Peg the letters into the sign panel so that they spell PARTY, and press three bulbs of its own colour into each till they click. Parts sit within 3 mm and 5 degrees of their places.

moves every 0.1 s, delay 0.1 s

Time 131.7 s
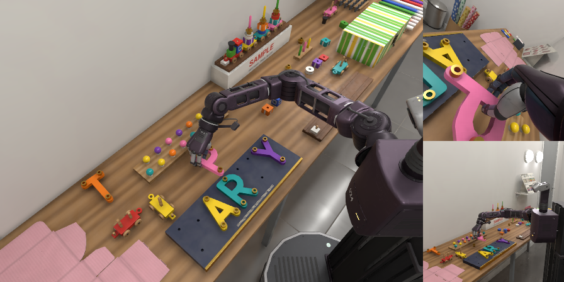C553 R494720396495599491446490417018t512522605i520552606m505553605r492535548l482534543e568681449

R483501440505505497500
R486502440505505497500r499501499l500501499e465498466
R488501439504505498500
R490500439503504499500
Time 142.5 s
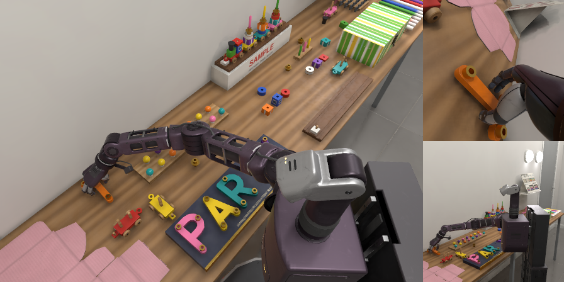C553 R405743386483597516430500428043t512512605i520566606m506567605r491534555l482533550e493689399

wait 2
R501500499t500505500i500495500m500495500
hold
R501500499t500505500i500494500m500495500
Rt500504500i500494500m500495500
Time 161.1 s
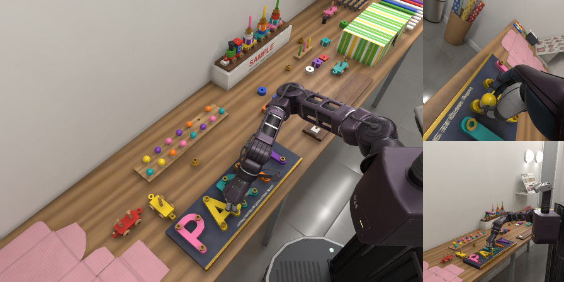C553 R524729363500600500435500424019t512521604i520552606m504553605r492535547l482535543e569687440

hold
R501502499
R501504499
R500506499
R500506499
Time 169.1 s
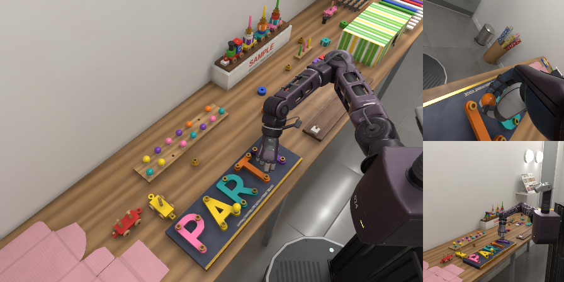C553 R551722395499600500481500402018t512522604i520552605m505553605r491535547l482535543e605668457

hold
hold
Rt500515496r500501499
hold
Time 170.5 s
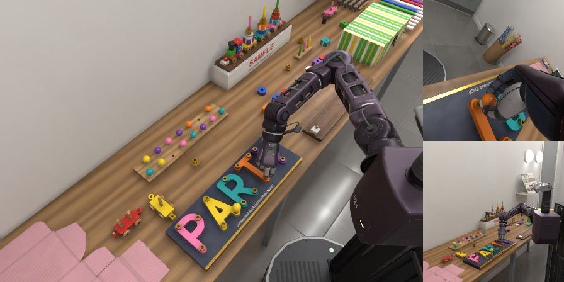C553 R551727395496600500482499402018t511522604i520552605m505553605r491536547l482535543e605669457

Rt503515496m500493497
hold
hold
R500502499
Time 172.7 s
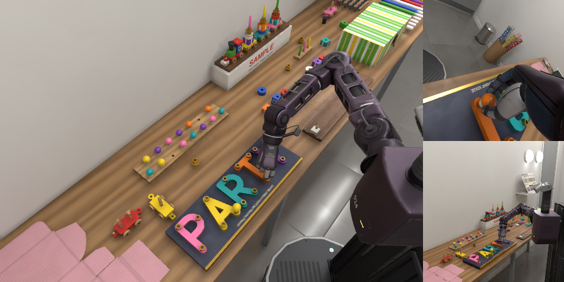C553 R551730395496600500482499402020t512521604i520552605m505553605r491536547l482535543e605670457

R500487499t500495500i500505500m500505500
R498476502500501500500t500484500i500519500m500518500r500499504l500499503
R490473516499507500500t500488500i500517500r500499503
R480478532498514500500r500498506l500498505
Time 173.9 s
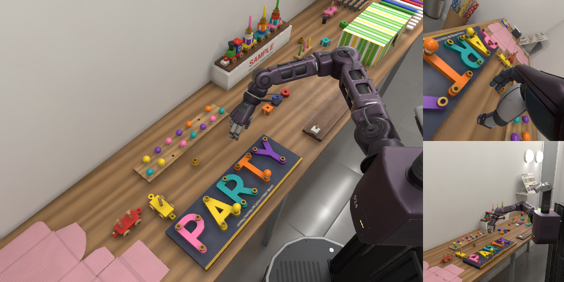C553 R527719432493600496434493425054t512506604i520572605m505572605r491534555l482533549e609665458

R465503549500522500500
R467504546500522500500
R470503543500522500500
R472502539500523500500e479509496
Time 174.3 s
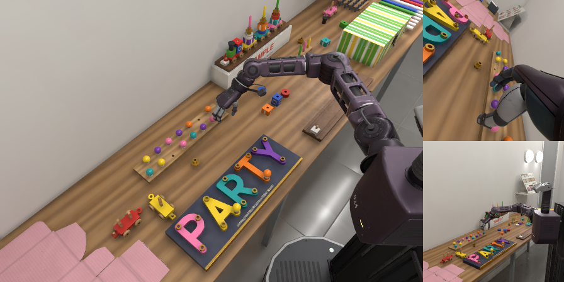C553 R514720450492600497416492447054t512506604i520572605m505572605r492534555l482533549e602670457

R475501535500523499500e478504496
R478500531501522498500e480503495
R482498527501522498500
R485498524501522497500
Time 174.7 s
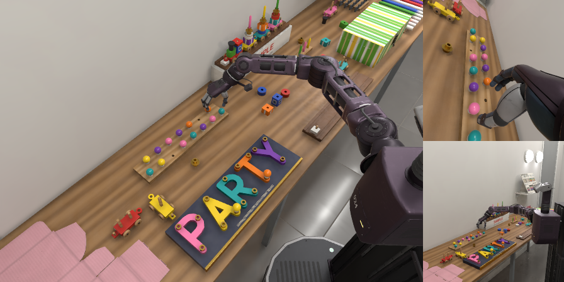C553 R505720464494600498404493473054t512506604i520572605m505572605r492534555l482533549e594672455

R487497522500522497500
R488498520500522497500
R488502519501521497500
R489509518501520497500
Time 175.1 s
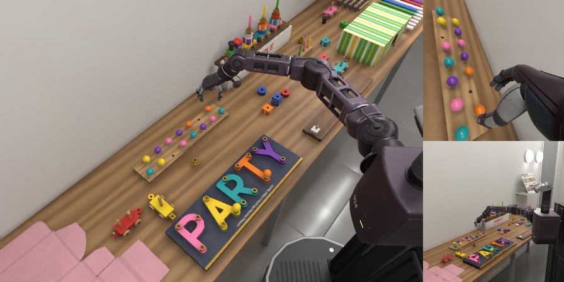C553 R500719473497600499400497502054t512506604i520572605m505572605r492534555l482533549e588673453

R492518512501514498500
R496523506501508499500
R499518502
hold
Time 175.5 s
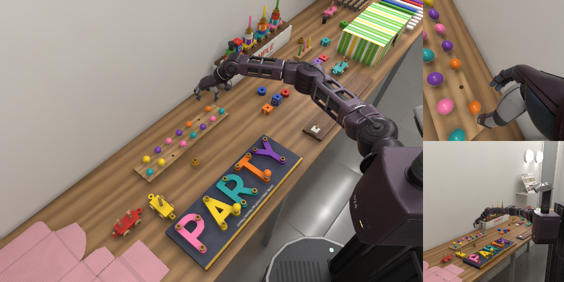C553 R498726478500600500402500518054t512506604i520572605m505572605r492534555l482533549e583675451

hold
R501499498
hold
R501503499t501506500i500495500m500495500
R501511499
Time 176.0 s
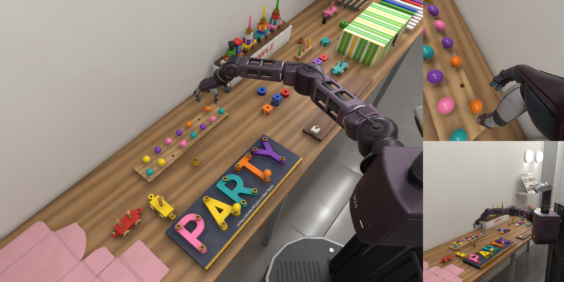C553 R498727478500600500402500518054t512506604i520572605m505572605r492534555l482533549e583676451

R501518498i500495500m500495500
R501521498t500504500i500495500m500495500
R501520498t500504500i500495500m500495500
R501517498t500504500i500495500m500495500
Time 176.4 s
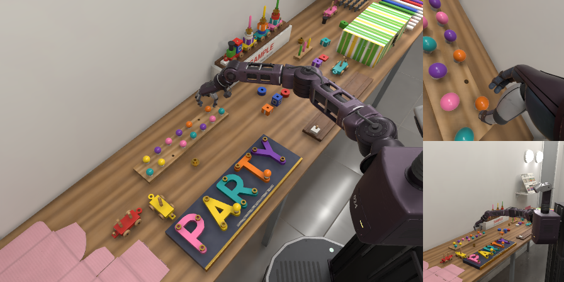C553 R498734478500600500402500518040t513513604i520565605m505565605r492534555l482533549e582678450

R501513499t500504500i500495500m500495500
R501506499t500504500i500495500m500495500
Rt500504500i500495500m500495500
Rt500504500i500495500m500495500
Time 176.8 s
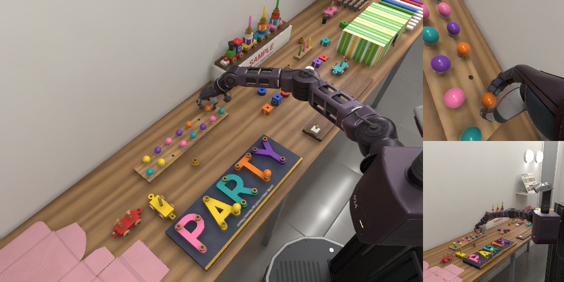C553 R498739477500600500402500518029t513517604i520558605m505559605r492534555l482533549e581681449

Rt500504500i500495500m500495500
Rt500504500i500495500m500495500
Rt500499500i500495500m500495500
Rt500504499i500498499m500499499
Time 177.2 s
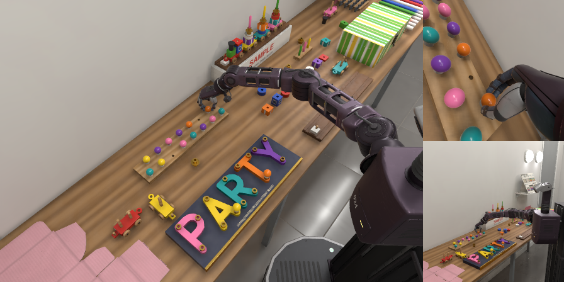C553 R498739477500600500402500518021t513520605i520553606m505554606r492534555l482533549e581681449

Rt501511497i499497498m500497498r500500499l501500499
Rt501518495i499495498m500496497r500500498l501500498
R502499498t501516496m500494497
Ri499493498m500493497r500500498l501500498
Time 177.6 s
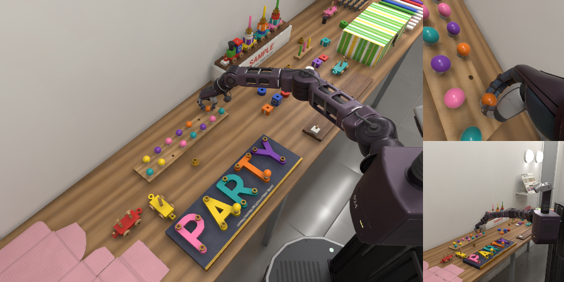C553 R498739477500600500402500518019t513522604i520553605m505554605r492534554l482533548e581681449

Rt501513497r500500498l500500498
Rr500500498
hold
R500496499r500500498l500501498
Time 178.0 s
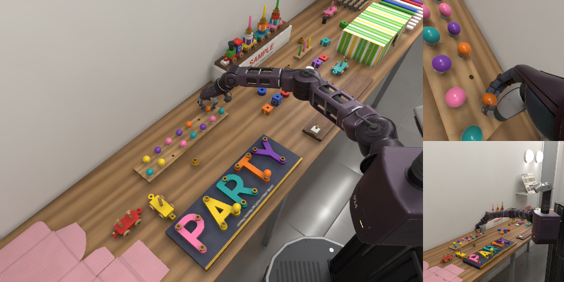C553 R498739477500600500402500518019t513522604i520553605m506554605r492534551l482533546e582681450

R500485499
R501472498
R504459495500499500500r500501498l500501498
R507453489500497500500
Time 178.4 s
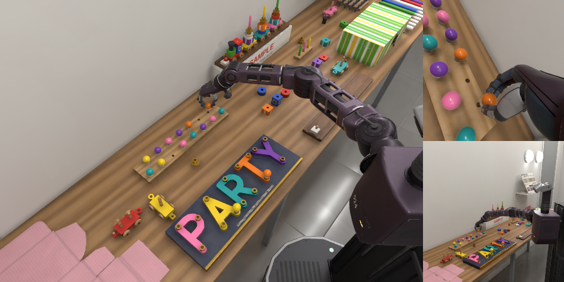C553 R498732477500600500402500518019t513522604i520553605m506554605r492534550l482534544e582679450

R514456478500493500500
R522465466500488500500
R529478455500484500500t502514496r500501499
R533489448499482499500
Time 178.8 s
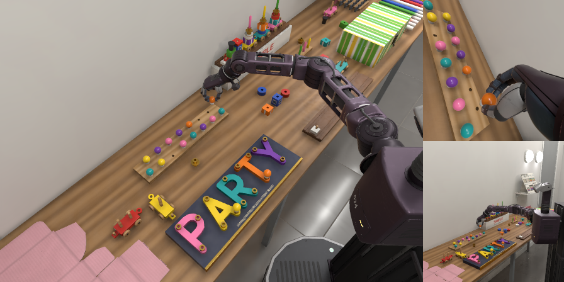C553 R504717469499600501400499508019t513522604i520553605m506554605r492535548l482535543e591672454

R535497444499481499500
R535499443499481499500
R535499444499481500500
R535499444499481499500
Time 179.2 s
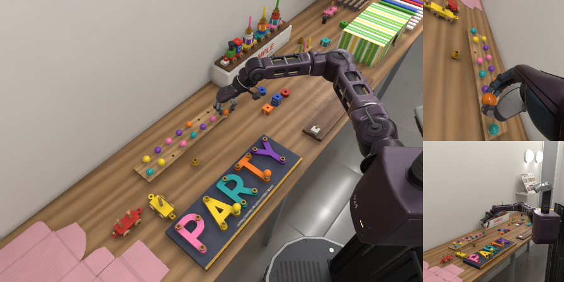C553 R517715449500600501401500484019t513522604i520553605m506554605r492536547l482535543e605667457

R535499444499480499500
R534501444499480499500
R532507447499481500500
R529515452499484499500
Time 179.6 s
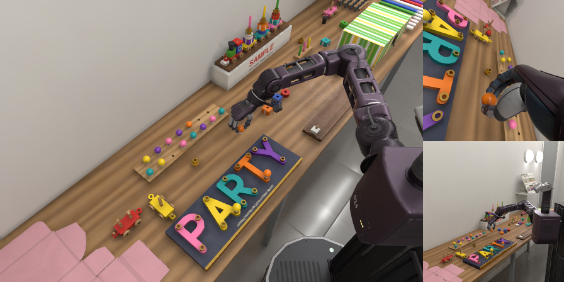C553 R530715429499600501408500460019t513522604i520553605m506554605r492536547l482535543e613663458

R520523467499489499500
R511525481499494499500
R504519493499497500500
hold
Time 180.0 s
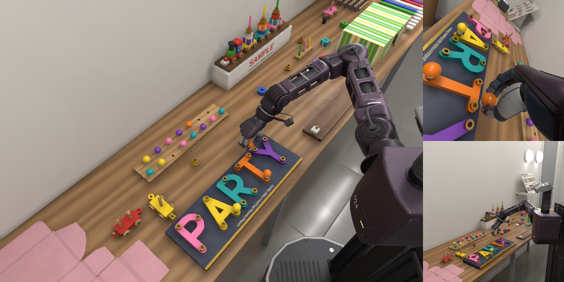C553 R537723418500600500414500449019t513522604i520553605m506554605r492536547l482535543e615662458

hold
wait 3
R499500499
R498500499
hold
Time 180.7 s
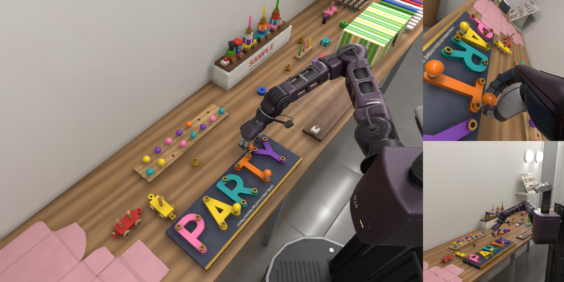C553 R537724418500600500415500448019t513522604i520553605m506554605r492536547l482535543e614662458

hold
hold
R500506499
R499512499
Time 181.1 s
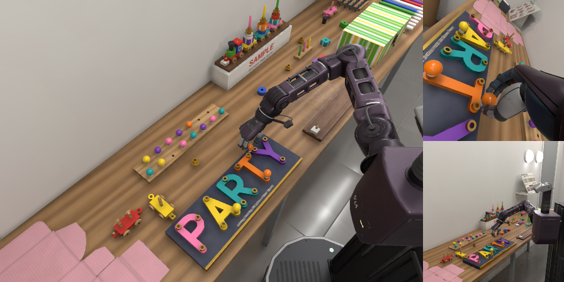C553 R537724418500600500415500448019t513522604i520553605m506554605r492536547l482535543e614663458

R499514499
R499512498
R500507498
hold
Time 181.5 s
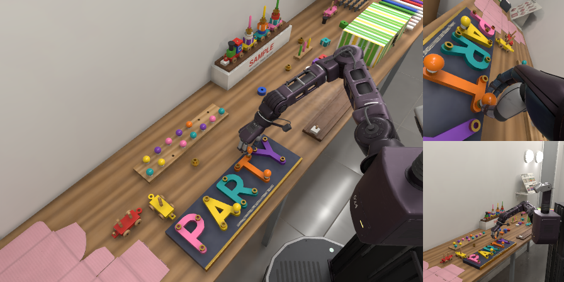C553 R536729417500600500415500448019t513522604i520553605m506554605r492536547l482535543e613664458

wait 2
R500501499
R500504499
R500506499
R500505499
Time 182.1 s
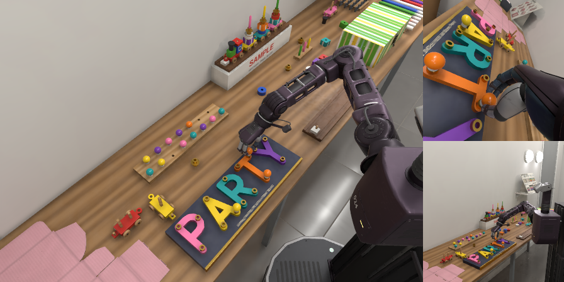C553 R536730418500600500415500448019t513522604i520553605m506554605r492536547l482535543e612664458

R500504499
R500504499
hold
R500502499
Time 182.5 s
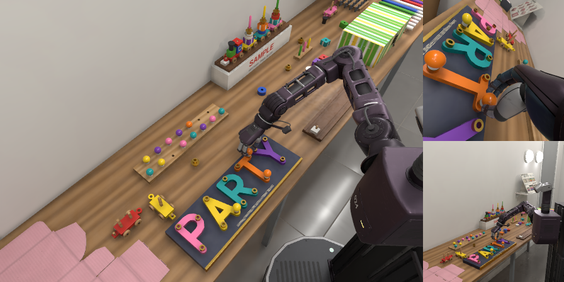C553 R536731418499600500415499448019t513522604i520553605m506553604r492536547l482535543e612665458

R500499499
R500496499
R500496499
hold
R500498499
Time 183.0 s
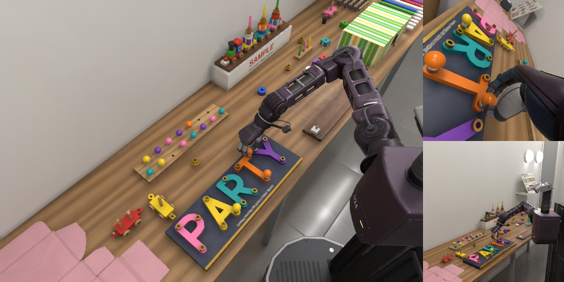C553 R536730418500600500415500448019t514522604i520553605m506554605r492536547l482535543e612664458

hold
hold
R500501499t500507498i499496499m500497499
R500502499t499500500i500499500m500499500
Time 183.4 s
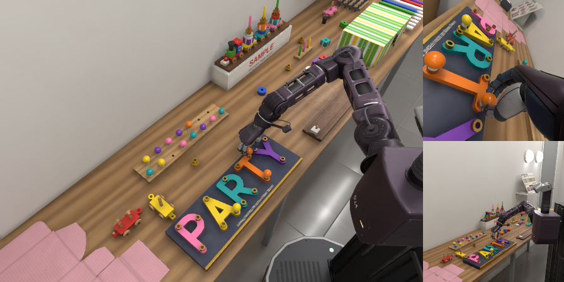C553 R537730417500600500415500448019t514522604i520553605m506554605r492536547l482535543e612664458

Rt500498500i500502500m500502500
R500499499t500496500i500504500m500504500
R500487499t500490500i500513500m500512500r500500501l500500501
R498475501500501500500t500486500i500517500m500516500r500499504l501498502
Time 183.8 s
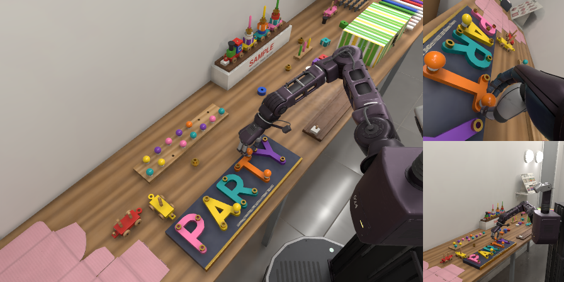C553 R537730418500600500415500448024t513519604i520555605m506556605r492536547l482535543e612664458

R486470512500507501500t500490500r500499503l500499503
R472474524499513502500r500499505l501498504
R459482534499519503500t499499500r500499504l500499505
R454489538499521502500r500499504
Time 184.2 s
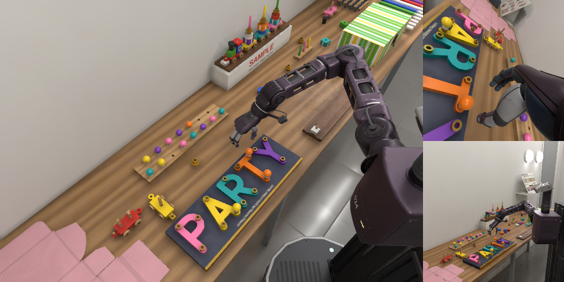C553 R530720423498600499410498457053t513507604i520572605m506572605r492534552l482533547e613663458

R452496539500522501500
R451500539500523500500e465515497
R448503537501523499500e458516493
R447503535501523499500e455513490
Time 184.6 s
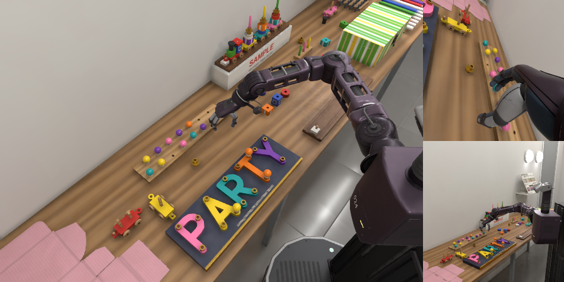C553 R512719438497600498401497485053t512507604i520572605m506572605r492534555l482533550e603669457

R445501533501523499500
R445498531501523499500
R447502528501521499500
R452510524501519499500
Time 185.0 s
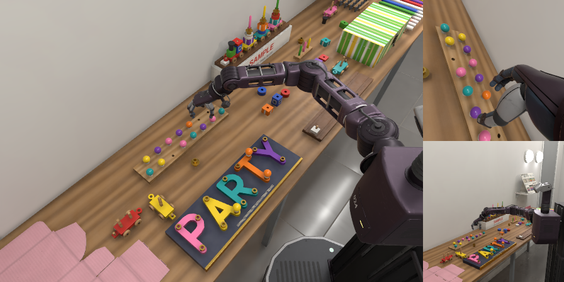C553 R491719451500600499401500514053t512507604i520572605m506572605r492534555l482533550e584673452

R467520516502513500500
R483524507502507500500
R495518502
R500508500
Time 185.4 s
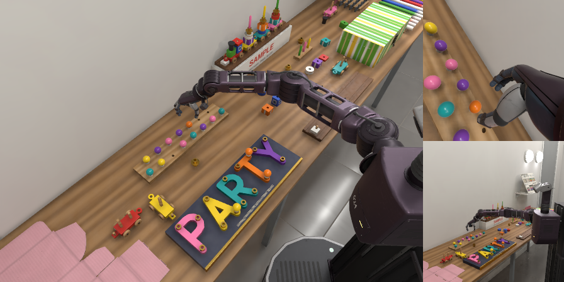C553 R480726456501600499404501528053t512507604i520572605m506572605r492534555l482533550e569677443

hold
hold
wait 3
R502499499
hold
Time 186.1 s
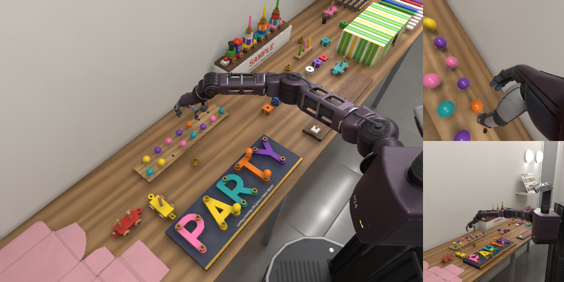C553 R480727456500600500404500528053t512507604i520572605m506572605r492534555l482533550e569678442

R502499499
hold
hold
R501507499t500506500i500495500m500495500
R501515499
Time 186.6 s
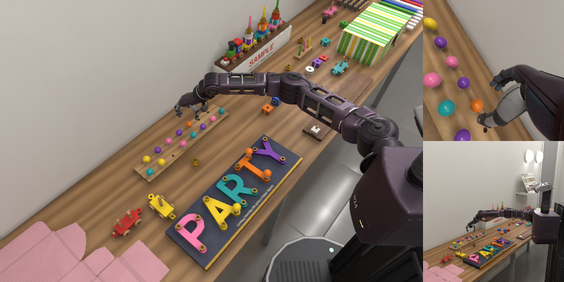C553 R480727456500600500404500528053t512507604i520572605m506572605r492534555l482533550e569678443

R501521499t500505500i500495500m500495500
R500521499t500504500i500495500m500495500
R501519499t500504500i500495500m500495500
R501515499t500504500i500495500m500495500
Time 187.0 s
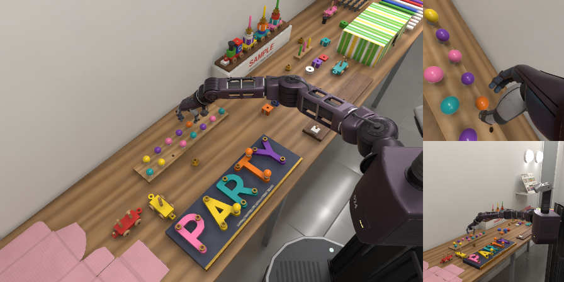C553 R480734456500600500404500528041t512513604i520566605m506566605r492534555l482533550e568681442

R501509499t500504500i500495500m500495500
Rt500504500i500495500m500495500
Rt500504500i500495500m500495500
Rt500504500i500495500m500495500
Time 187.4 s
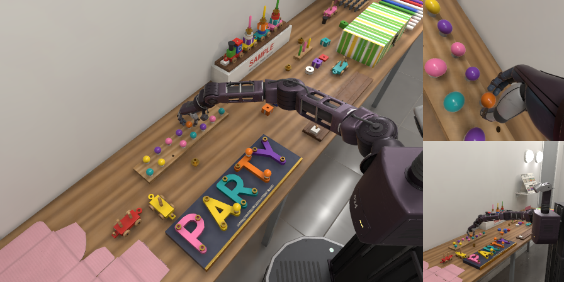C553 R480738456500600500404500528031t513517604i520560605m506560605r492534555l482533550e568683441

Rt500504500i500495500m500495500
Rt500504500i500495500m500495500
Rt500499500i500495500m499500500
R501492499t500504499i499499499m500499499
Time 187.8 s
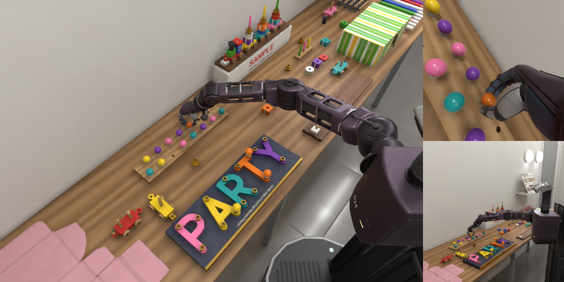C553 R480738456500600500404500528021t513520605i520554606m506554606r492534555l482533550e568683441

R501480499t501511497i499497498m500496498r500500499l501500499
R503466497t501516496i499495498m500494498r500500497l501500498
R505456494500499500500t501511498i499495499m500495499
R512454487500495500500m499495498l501500498
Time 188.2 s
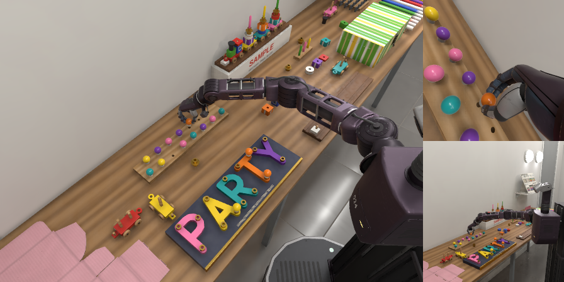C553 R480732456500600500404500528019t513522604i520553605m506554605r492534554l482533549e569681442

R521459477500490500500t501511497i499494498m499493497r500500498l500500498e525480518
R531470467500486500500t502513497i499493498r500500498
R538483459500483500500t502514496i499493498m500493497r500500498l500500498
R542493454500482500500r500500498
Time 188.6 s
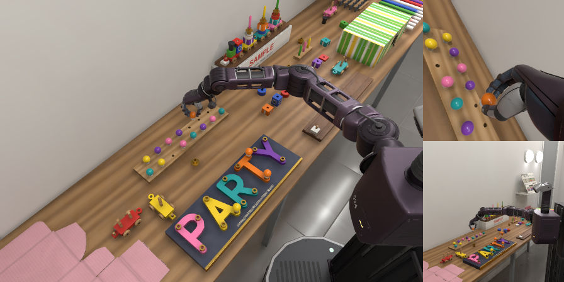C553 R487717449500600501402500518019t512522604i520553605m505553605r492534551l482533546e577674448

R543498452499481499500r500500498l500501498
R543499452499480499500
R542499452499480499500
R543499451499480499500t501514496r499501499l500501499
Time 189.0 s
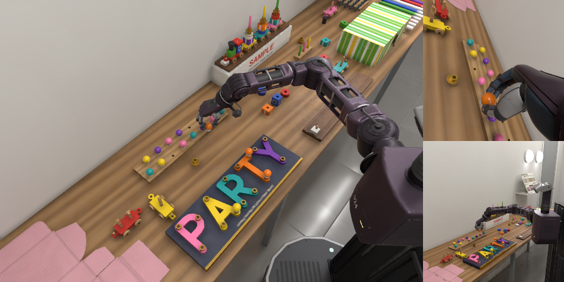C553 R502715432499600501400499495019t513522604i520553605m505553605r492534549l482534544e590672454

R543499451499480499500
R542504453499481499500
R539512456499482499500
R531519465499486499500r500501499
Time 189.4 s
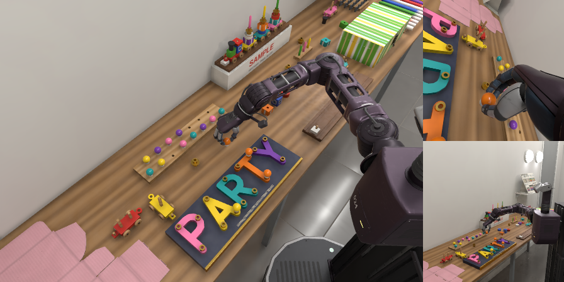C553 R518715415499600501405500470019t513522604i520553605m505553605r491534548l482534543e598669456

R518524479499491499500
R508522490
R502513496500498500500
hold
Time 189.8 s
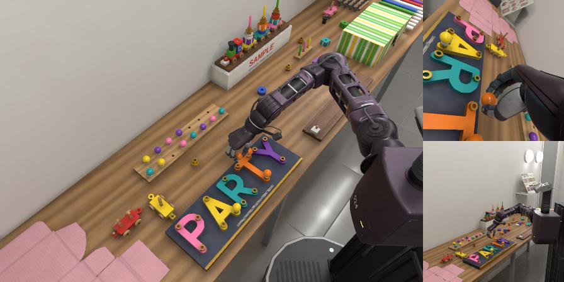C553 R526722406500600500409500458019t513522604i520553605m505553605r491535547l482535543e600670457

R500500498500500500500
hold
hold
hold
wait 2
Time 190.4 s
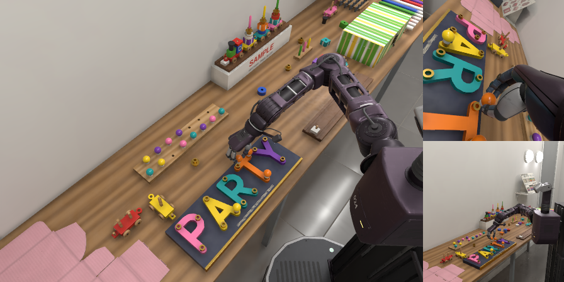C553 R527724406500600500410500457019t513522604i520553605m505553605r491535547l482535543e600671457

R499500500
hold
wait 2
R501506499
R501512499
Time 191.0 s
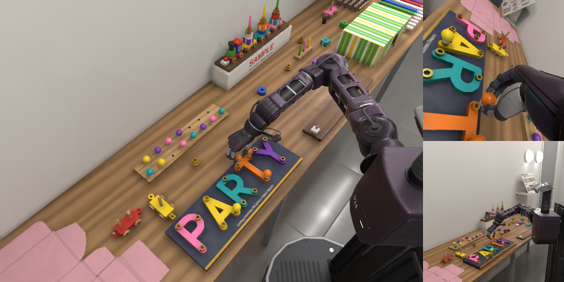C553 R526724406500600500410500457019t513522604i520553605m505553605r491535547l482535543e600671456

R501514499
R501511499
R500506499
hold
